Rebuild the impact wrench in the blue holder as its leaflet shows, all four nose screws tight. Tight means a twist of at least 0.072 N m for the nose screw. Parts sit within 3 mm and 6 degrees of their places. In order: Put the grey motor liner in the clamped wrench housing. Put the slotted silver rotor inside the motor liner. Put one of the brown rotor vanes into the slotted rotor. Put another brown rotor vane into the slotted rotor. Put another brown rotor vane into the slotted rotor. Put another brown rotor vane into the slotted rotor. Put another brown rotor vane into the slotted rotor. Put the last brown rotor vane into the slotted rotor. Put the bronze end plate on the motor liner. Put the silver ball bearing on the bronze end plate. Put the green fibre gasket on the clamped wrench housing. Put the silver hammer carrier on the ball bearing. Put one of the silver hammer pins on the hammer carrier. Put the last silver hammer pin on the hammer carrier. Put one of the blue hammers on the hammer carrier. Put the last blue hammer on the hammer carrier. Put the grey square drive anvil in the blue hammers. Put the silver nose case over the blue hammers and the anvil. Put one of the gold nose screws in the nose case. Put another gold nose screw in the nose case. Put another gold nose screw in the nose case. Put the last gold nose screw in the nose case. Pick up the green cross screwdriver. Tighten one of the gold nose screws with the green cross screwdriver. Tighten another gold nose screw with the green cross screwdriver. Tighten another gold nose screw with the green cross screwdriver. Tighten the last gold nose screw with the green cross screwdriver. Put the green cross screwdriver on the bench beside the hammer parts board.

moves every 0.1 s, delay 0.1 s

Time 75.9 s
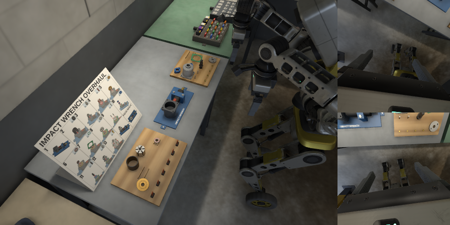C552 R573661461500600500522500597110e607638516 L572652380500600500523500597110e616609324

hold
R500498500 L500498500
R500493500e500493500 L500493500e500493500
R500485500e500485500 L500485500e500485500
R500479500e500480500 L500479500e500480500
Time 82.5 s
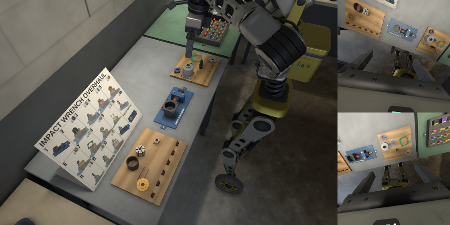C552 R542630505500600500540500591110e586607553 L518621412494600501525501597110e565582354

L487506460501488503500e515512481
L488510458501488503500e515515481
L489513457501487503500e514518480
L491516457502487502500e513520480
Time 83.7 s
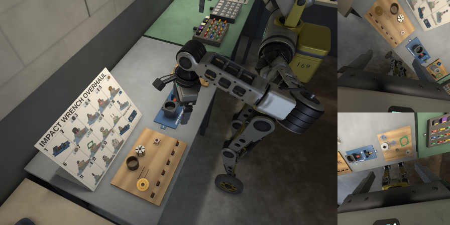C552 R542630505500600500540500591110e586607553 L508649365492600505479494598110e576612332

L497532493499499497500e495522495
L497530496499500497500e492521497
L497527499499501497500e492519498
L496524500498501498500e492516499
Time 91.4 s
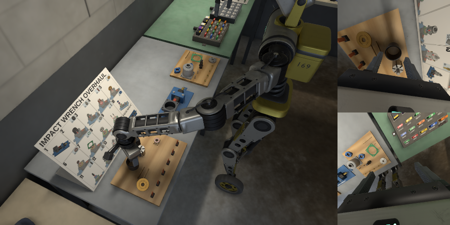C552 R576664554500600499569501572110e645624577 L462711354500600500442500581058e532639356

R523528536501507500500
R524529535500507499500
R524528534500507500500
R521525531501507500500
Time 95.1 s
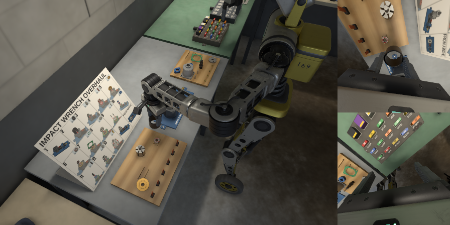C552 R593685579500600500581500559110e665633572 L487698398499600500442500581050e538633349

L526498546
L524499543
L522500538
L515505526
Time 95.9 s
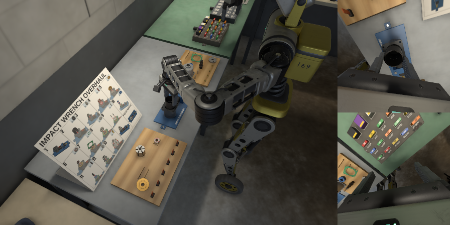C552 R593685579500600500581500559110e665634572 L502701423500600500442500581050e530635358

hold
hold
L499501500
L499502500
L499503500
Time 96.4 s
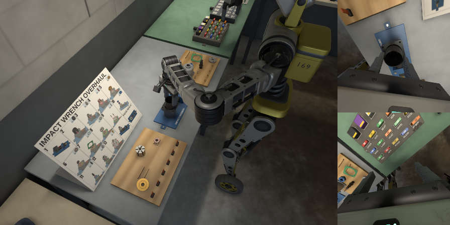C552 R593685579500600500581500559110e665634572 L501702423500600500442500581050e530635358

L499505500
L500509500
L500513501
L500515501
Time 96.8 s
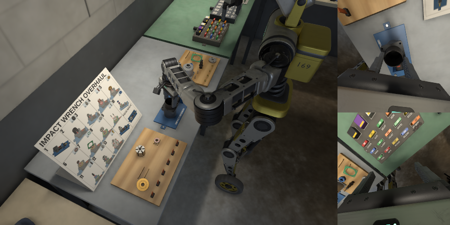C552 R593685579500600500581500559110e665634572 L501706423500600500442500581050e530636359

L500513500
L500508500
hold
hold
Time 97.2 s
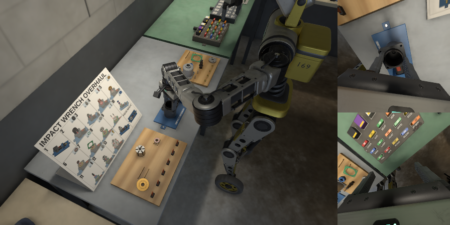C552 R593685579500600500581500559110e665634572 L501710423500600500442500581050e529638359

L500501501500500500515
L500501501500500500505
L500500499
L498494495
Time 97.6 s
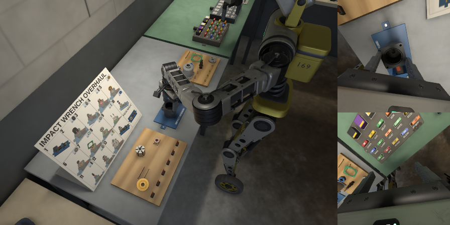C552 R593685579500600500581500559110e665634572 L501710423500600500442500581065e529638359

L494488488
R500500500 L486491475e510493486
L478496463e513493483
L475499457
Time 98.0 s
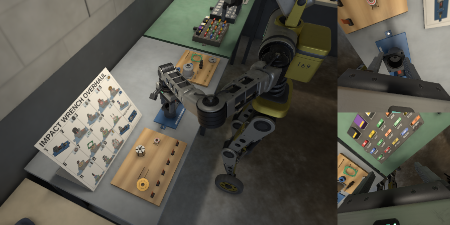C552 R593685579500600500581500559110e665634572 L495706413500600500442500581055e533635354

L474500455500500500465
L474500455
L474500455
L474500455
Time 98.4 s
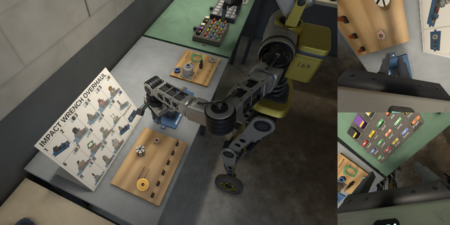C552 R593685579500600500581500559110e665634572 L485706396500600500442500581020e537635350

L474500455
L475501457
L477500460
L482500469
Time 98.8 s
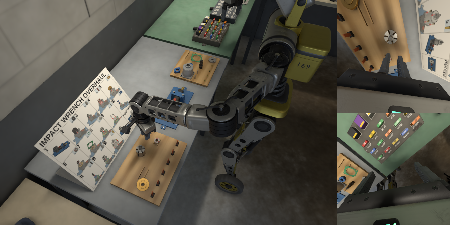C552 R593685579500600500581500559110e665634572 L472706374500600501442500581020e538636349

L488500479
L493500489
hold
hold
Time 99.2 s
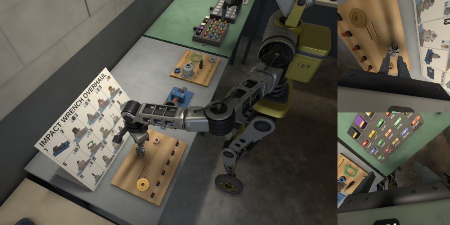C552 R593685579500600500581500559110e665634572 L469706368500600500442500581020e537636350

hold
L500507500
L500514500
L500516500
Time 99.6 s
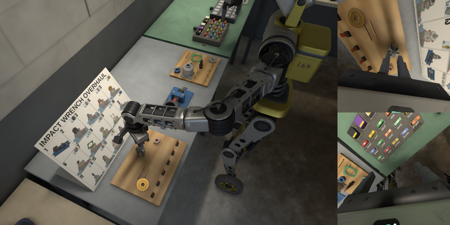C552 R593685579500600500581500559110e665634572 L469709368500600500442500581020e537637350

L500515500
L500513500
L500512500
L500507500
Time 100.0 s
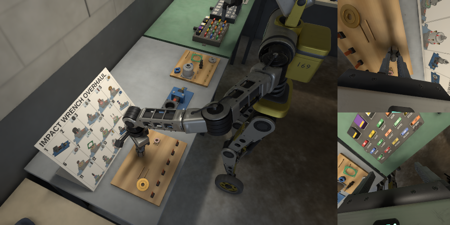C552 R593685579500600500581500559110e665634572 L469715368500600500442500581020e536639352

hold
hold
L500499500500500500486
hold
L500500500
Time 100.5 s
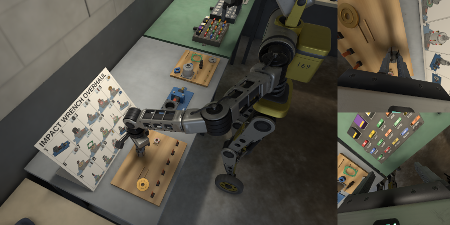C552 R593685579500600500581500559110e665634572 L469716368500600500442500581011e536639352

Le498497501
L500499500
L500493500
L500486500
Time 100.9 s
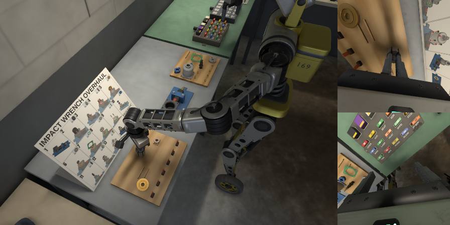C552 R593685579500600500581500559110e665634572 L469716368500600500442500581011e535638352

L500477501
L501470503
L507470513
L515473525
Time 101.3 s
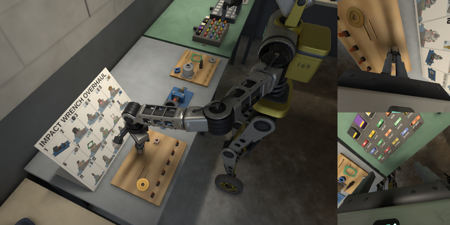C552 R593685579500600500581500559110e665634572 L469705369500600500442500581011e538635349

L521481535
L524488542
L525492544
L525493544
